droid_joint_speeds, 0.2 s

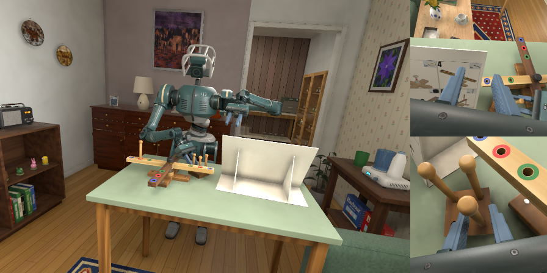R joints 31 12 -52 101 -143 64 -5, 449 92 841, 33 64 -70, 89 -46 -1, 32. L joints 84 81 -69 132 -112 63 43, 466 274 1092, 74 -19 -64, -25 -97 0, 42. Torso joints 385. Base. Camera 1491 283 1264, -96 -13 -24, -16 98 9

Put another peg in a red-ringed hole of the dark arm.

[0.00, 0.00, 0.00, -0.01, 0.00, -0.01, 0.00, 1.00, 0.00, 0.00, 0.00, 0.00, 0.00, 0.00, 0.00, 0.62, 0.000, 0.000, 0.000, 0.00]
